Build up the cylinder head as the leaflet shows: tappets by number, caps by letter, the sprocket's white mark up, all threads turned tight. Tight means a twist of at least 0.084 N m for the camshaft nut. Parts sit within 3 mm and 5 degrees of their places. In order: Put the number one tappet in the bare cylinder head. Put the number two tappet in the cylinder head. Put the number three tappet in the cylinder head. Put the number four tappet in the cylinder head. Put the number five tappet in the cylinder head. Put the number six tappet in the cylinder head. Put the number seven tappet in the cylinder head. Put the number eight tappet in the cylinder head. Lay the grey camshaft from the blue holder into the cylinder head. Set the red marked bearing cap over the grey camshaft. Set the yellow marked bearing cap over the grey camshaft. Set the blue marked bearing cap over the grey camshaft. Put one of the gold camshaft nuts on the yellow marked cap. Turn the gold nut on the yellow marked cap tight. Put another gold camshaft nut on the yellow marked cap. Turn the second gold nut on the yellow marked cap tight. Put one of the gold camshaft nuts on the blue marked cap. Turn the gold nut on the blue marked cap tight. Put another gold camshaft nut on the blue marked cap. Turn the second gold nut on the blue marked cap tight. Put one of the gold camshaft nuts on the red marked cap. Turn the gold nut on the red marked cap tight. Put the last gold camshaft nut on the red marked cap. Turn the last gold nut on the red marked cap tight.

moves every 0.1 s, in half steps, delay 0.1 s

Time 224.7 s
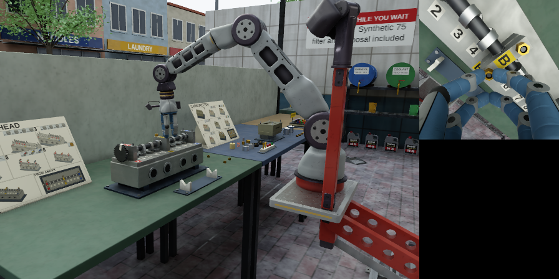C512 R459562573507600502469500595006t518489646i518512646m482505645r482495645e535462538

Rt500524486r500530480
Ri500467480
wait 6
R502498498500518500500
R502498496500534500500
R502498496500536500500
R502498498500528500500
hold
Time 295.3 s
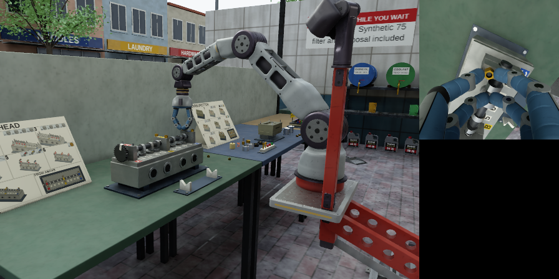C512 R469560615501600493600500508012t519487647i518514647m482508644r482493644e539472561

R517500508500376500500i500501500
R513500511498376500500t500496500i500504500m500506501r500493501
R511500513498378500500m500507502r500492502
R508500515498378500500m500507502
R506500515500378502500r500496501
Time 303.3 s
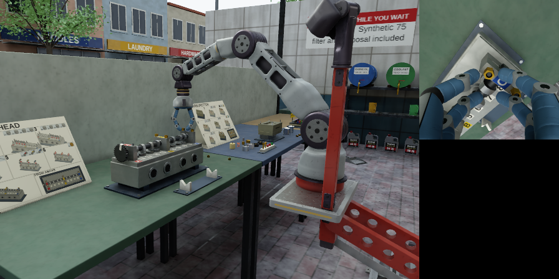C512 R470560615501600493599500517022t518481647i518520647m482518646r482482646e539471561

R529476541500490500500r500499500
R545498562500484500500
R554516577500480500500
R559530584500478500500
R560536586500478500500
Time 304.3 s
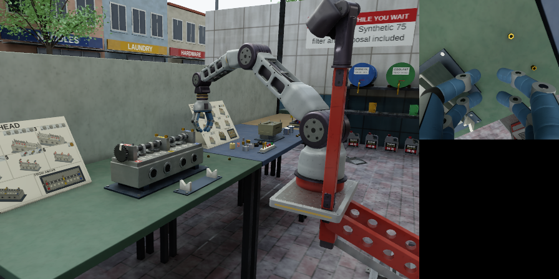C512 R495572651503600493588500547021t518482646i518518647m482518647r482482646e547484582

R541582560502484500500
R533590545502488500500
R522598532500492500500
R512592517
R505578508
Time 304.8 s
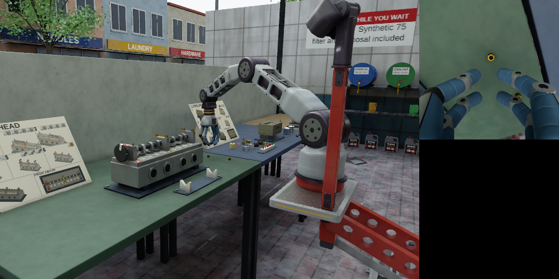C512 R503595662504600494584500555021t518482646i518518647m482518647r482482646e548497591

R502550502
R500524500
hold
hold
hold
R498510498500506500500
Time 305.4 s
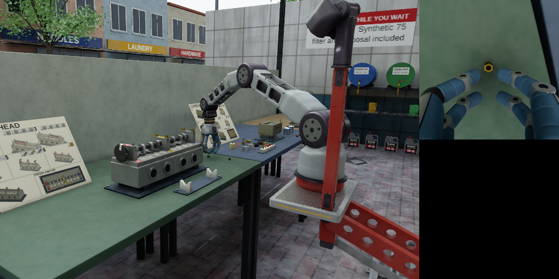C512 R503601662504600494584500555021t518482646i518518647m482518647r482482646e547500592

R496520498500510500500t500501500i500498500m500498500r500501500
R496532498500508500500t500504500i500495500m500495500r500505500
R498530500i500495500
R500522502t500504500i500495500m500495500r500505500
Rt500504500i500495500m500496500r500505500
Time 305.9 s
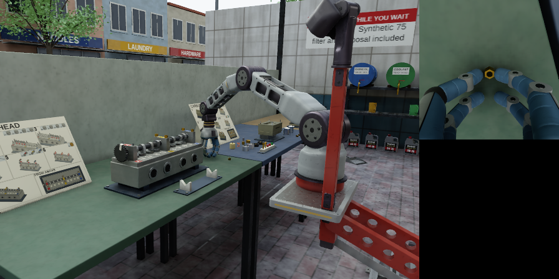C512 R502607662504600494586500551012t518486646i518514647m482513647r482486647e546504593

Rt500504500
Rt500505498i500492497m500493497r500507497
Rt500510495i500484492m500485493r500514493
R500488498t500513493i500479489m500482491r500517491
R500462500
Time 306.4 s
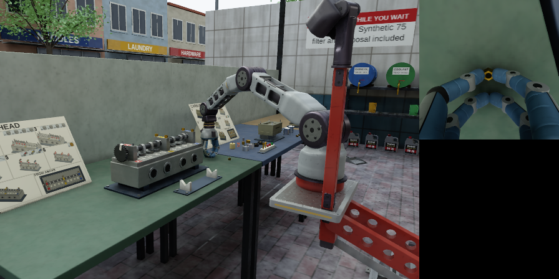C512 R502607662504600494586500551008t518487646i518511646m482505644r482494644e546503593

R500426500t500514494i500480490m500486493r500514493
R500398500m500486492r500515492
R500374500
R500362500
R493362491500492500500
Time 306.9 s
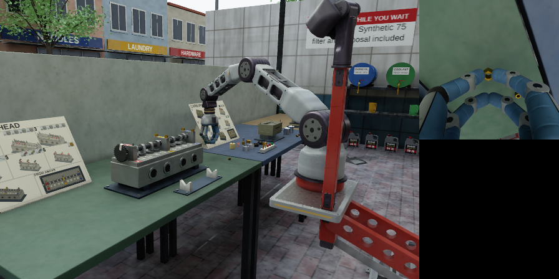C512 R502581662503600494586500551007t518488646i518511646m482505644r482494644e549492589

R483372474500480500500
R468394449498458500500
R453418423498436498500
R437446398500416498500
R429472383500404500500
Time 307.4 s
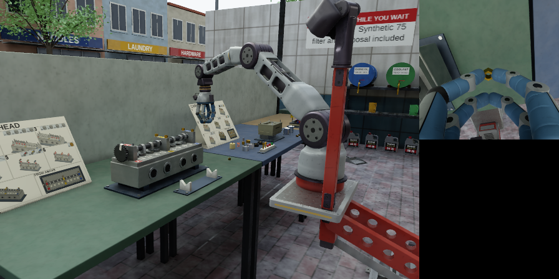C512 R493556647506600496558500581007t518488646i518511646m482505644r482494644e547478576

R427490379498398500500
R426498377498398500500
R424500377500398500500
R424500377500396500500
R424502377498396500500
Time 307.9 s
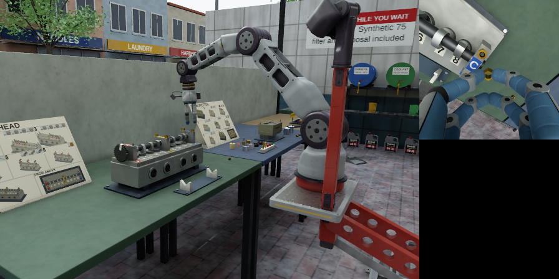C512 R475555617507600503473499596007t518488646i518511646m482505644r482494644e541467557

R426500377498398500500
R426500377498398500500
R424500377498396500500
R426502377498396500500
R425502379498398500500
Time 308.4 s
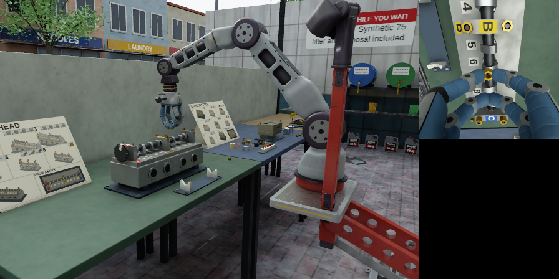C512 R456555586503600507408500539007t518488646i518511646m482505644r482494644e535464542

R427500379498398500500
R425500379498396500500
R426500377498396502500
R425504379498396502500
R429504383498402500500
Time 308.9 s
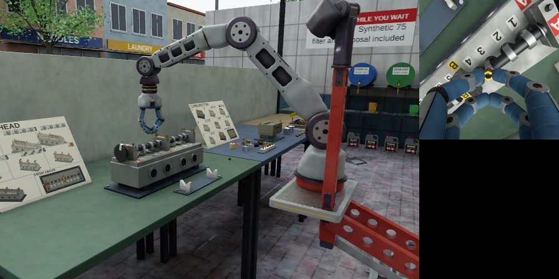C512 R437556555497600506412500453007t518488646i518511646m482505644r482494644e527466529

R432506393498408500500
R444512411500424500500
R461518438500446500500
R478518464498468500500
R490510485
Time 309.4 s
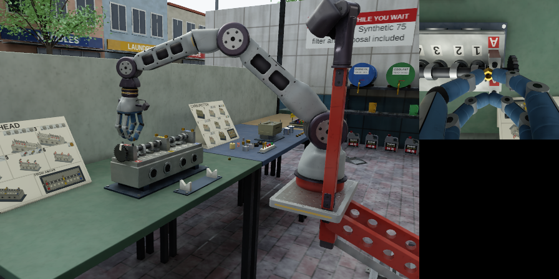C512 R425559535495600504452501412007t518488646i518511646m482505644r482494644e519473521

R498502496
hold
hold
R506500497502500502500
R509500493504500502500
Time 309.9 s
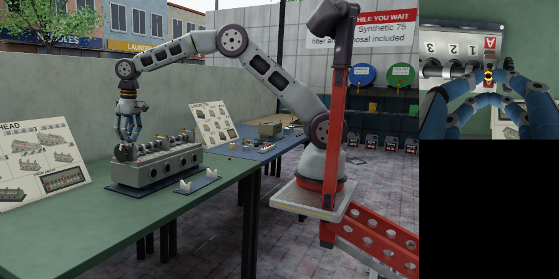C512 R425559535494600503454500411007t518488646i518511646m482505644r482494644e520473521

hold
hold
hold
hold
R500504500500500498500
R500506500
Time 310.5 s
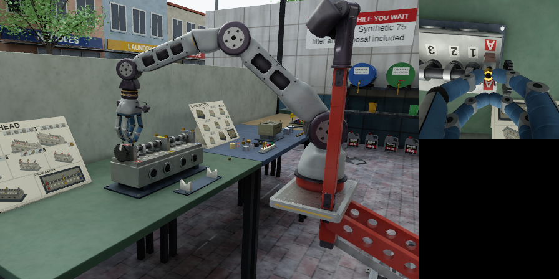C512 R426559534494600505454501411007t518488646i518511646m482505644r482494644e520472520

R498508500
R500506500
R500508500
R502508502500508500500
R505506506500546500500
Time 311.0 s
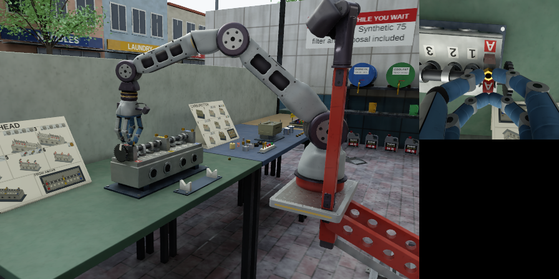C512 R426561534494600505452501412007t518488646i518511646m482505644r482494644e520472520

R507504511500590500500
R511504513500616500500
R515504510500622500500
R517504506502622500500t501514493
R519504504502622498500
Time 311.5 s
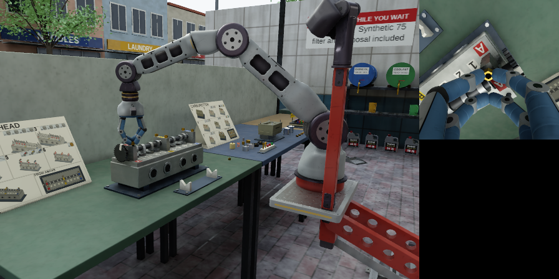C512 R429561536500600507401501483007t518488646i518511646m482505644r482494644e519473520

R518504500500624498500
R518504496500624500500
R515504492502622500500
R513504489502622500500
R510504485500624500500
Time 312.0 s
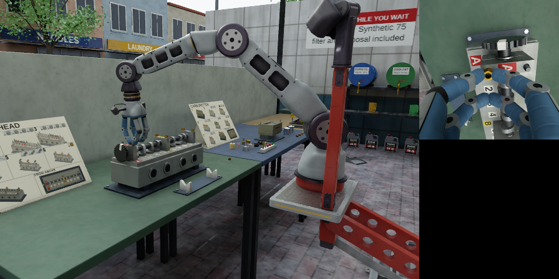C512 R433561535506600503436501577007t519487646i518511645m482505644r482494644e519473521

R508502483500624500500
R504502483500622500500
R500504482500622498500
R496504482500624498500
R492504483500624498500
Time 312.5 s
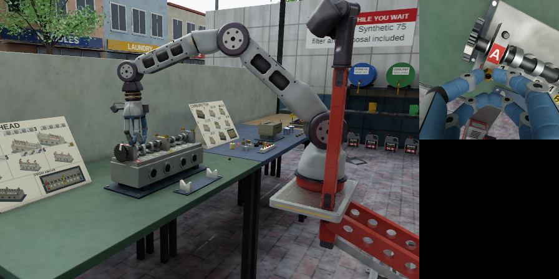C512 R434561530506600496535502594007t519488646i518511645m482505644r482494644e520472521

R490502485502622500500
R487502487502622500500
R485504492500622500500
R483504494500616500500
R488502497500576500500
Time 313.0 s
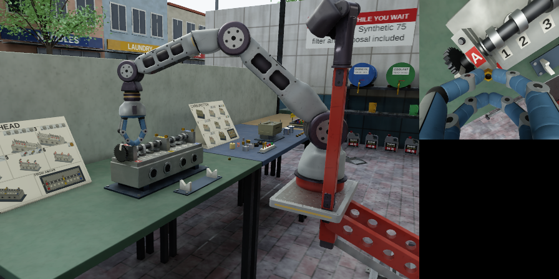C512 R431561527500600493598501518007t519488646i518511645m482505644r482494644e521471520

R494502499500532500500
hold
hold
R504502504500454498500t500511495i501485494m500489495r500511495
R511502505500406498500t500504498i500495498m500496498r500504498
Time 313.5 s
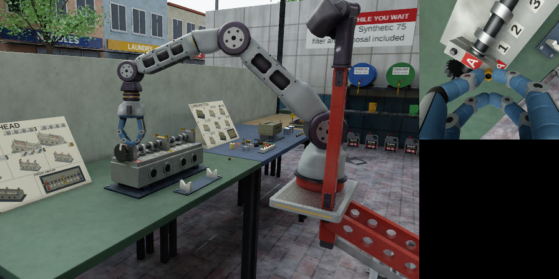C512 R430561527500600493599501513007t519488645i518511646m482505644r482494644e520472520

R513502509500380498500t500499500i500499500m500501500r500499500
R513502511500378500500i500500499
R511502513500376500500t500499500
R509500513500376500500t500499500i500500499m500501500r500499500
R505500513500378498500t500498500i500502500m500502500r500498500
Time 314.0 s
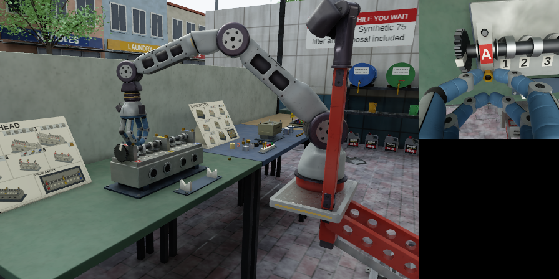C512 R433562530506600497539500592012t519485646i518514646m482507644r482492644e520472520

R504498516500380500500
R498500516498380500500
R496498517498378500500i500502500m500506501r500495501
R492502515500378500500m500507502r500494502
R489498513500378500500t500499501i500502501m500507502r500494502
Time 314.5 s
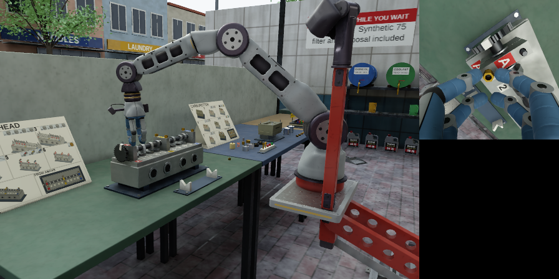C512 R433562534505600504440500580016t519484646i518516646m482512645r482488645e520472520

R485500512500378500500r500496502
R485500508500378500500m500503501r500497501
R484498504500378500500
R484498500500378500500
R484500498500380500500
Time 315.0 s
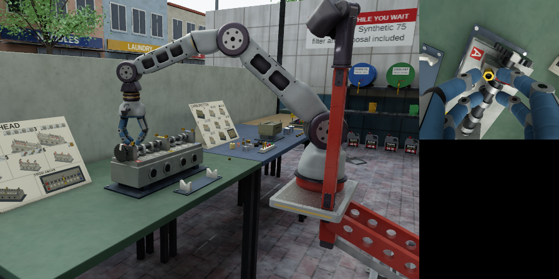C512 R429561536499600507401500487019t519483647i518518647m482517647r482483647e520472520

R483500494498380500500
R485500490498378500500
R489500489500386500500t500502500i500498500m500498500r500502500
R495498492500424500500t500505500i500495500m500495500r500505500
R498500496500468500500t500505500i500495500
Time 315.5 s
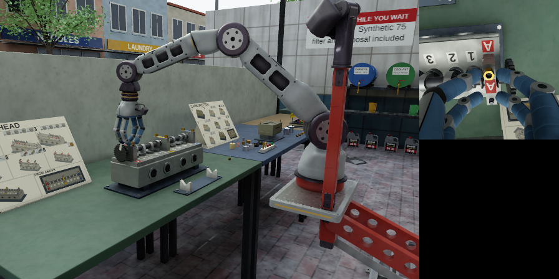C512 R426561534494600504451500413015t519485647i518516647m482515647r482484647e520472520

Rt500505500i500495500m500495500r500505500
Rt500502499i500496498m500497499r500503499
Rt499506497i500491496m500493497r500507497
R500500500500508500500t499507496i500489495m500493496r500508496
R505500506500546500500t500508497i500489496m500493497r500508497
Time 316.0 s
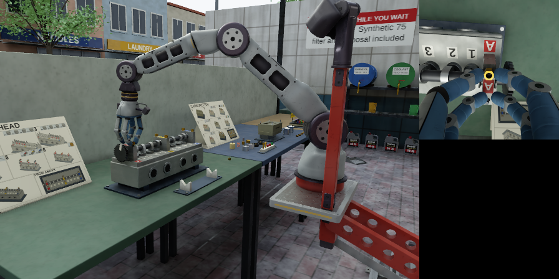C512 R426561534494600503452500412011t518487647i518514646m482507644r482493644e520472520

R509500509500590500500
R513500511500616500500r500504499
R513500509502622500500
R515500506502622500500
R516500502500622500500
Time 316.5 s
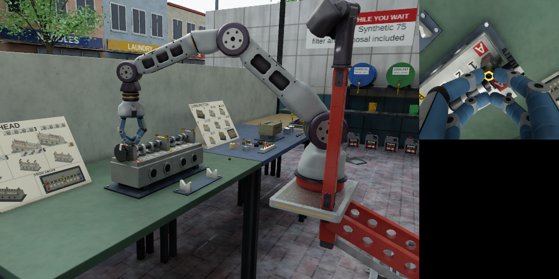C512 R429561536499600507401500484009t519488647i518512646m482507644r482494644e520472520

R518500498500622500500
R515500494500622500500
R515500490500622500500
R513500489500622500500
R509500487500620500500
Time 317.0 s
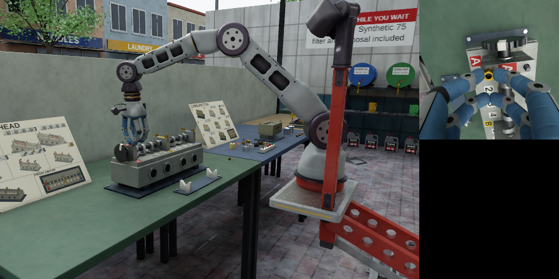C512 R433561534505600504437500577009t519488647i518512646m482507644r482494644e520472520

R506500485502620500500
R502500484502622500500
R500500482500622500500
R496502484500622500500
R492500485500622500500
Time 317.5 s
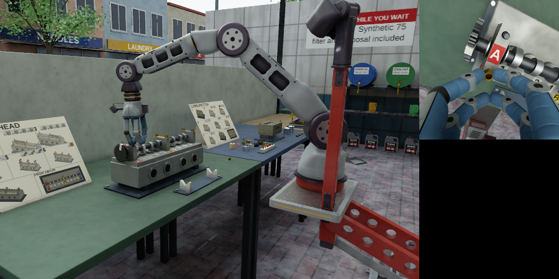C512 R434561530506600498535500594009t519488647i518512646m482507644r482494644e520472520

R489500487500622500500
R487500489500622500500
R485502492500622500500
R485502494500614500500
R490500497500574500500
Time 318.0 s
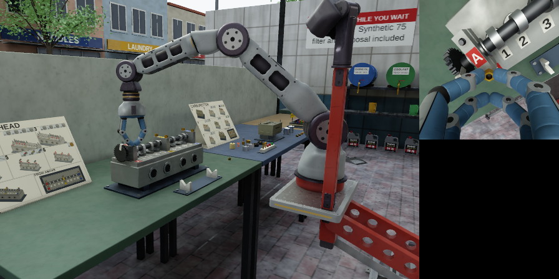C512 R430561527501600493598500518009t519488646i518513646m482507644r482494644e520472520

R496500498500532500500
hold
R500500500
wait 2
R506500501500452500500t500505498i499493498m500497499r500503499
R512500503500406500500t500502499i500498499m500499499r500501499
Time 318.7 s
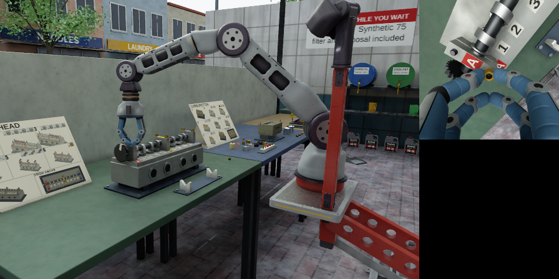C512 R430561527500600493600500505009t519488646i518513646m482507644r482494644e520472520

R515500506500380500500t500499500i500501500m500501500r500499500
R515500508500380500500
R511500513500378500500t500499500m500501500r500499500
R510500515500378500500t500499500i500500499m500501500r500499500
R506500515500378500500t500497500i500502500m500503500r500497500
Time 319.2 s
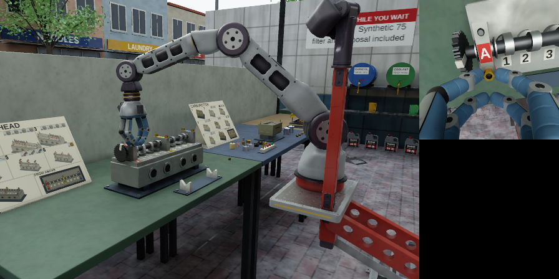C512 R433561530506600497548500588013t519486647i518515647m482508644r482493644e520472520

R504500518500378500500t500496500i500504500m500504500r500496500
R498500516498378500500t500497499i500503500m500504500r500495500
R496500517500380498500t500499500m500505501r500494501
R492500515500380500500m500505502r500495502
R489500513500378500500r500496502
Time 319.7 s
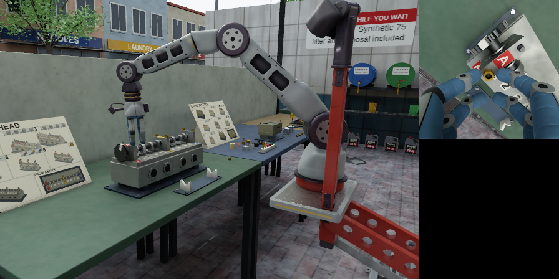C512 R433561534506600504448500586019t519482646i518518646m482513645r482487645e520472520

R485500512498378500500m500503501r500497501
R485500506500378500500m500502501
R482500504500378500500
R484500500500378500500
R484502498500380500500
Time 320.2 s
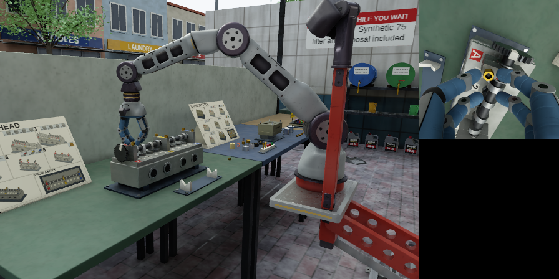C512 R429561536500600507400500498019t519482647i518518646m482517647r482483646e520472520

R485500494498380500500
R485500490498378500500
R487500489500386500500t500502500i500499500m500498500r500501500
R493498493500424500500t500505500i500496500m500495500r500504500
R498500496500468500500t500505500m500495500
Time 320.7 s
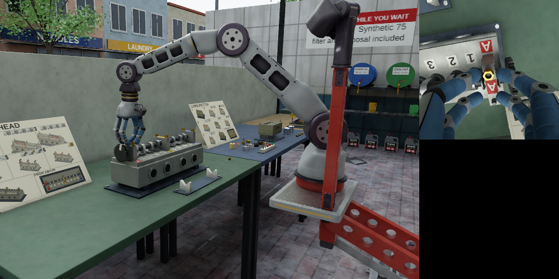C512 R426561534494600504448500414018t519483647i518517646m482517647r482483646e520472520

Rt500505500i500496500m500495500r500504500
Rt500501500i500499500m500496500r500504500
Rt500504498i500496498m500496498r500503498
Rt500507497i500491497m500492496r500507497
Rt500508496i500490496m500492496r500507496
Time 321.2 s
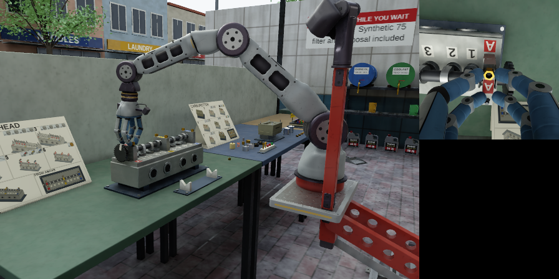C512 R425561534494600503454500411012t519487647i518514646m482510646r482489645e520472520

R502500500500508500500t500508497r500506498
R505500506500546500500
R509498509500590500500
R513500511500616500500
R515500508500622500500
